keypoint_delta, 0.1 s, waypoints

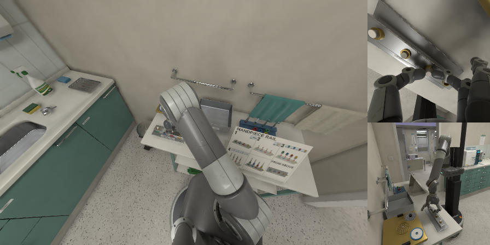R -88 853 499, 0 100 0, 95 0 32, 12, tips 0 -19 158, 30 105 171, 0 16 160, -30 105 171. Base. Camera 904, 0 82 57, 100 0 0

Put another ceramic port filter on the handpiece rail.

R499499501492501495511500501t500495500i500500500m500505500r500500500 B500500500
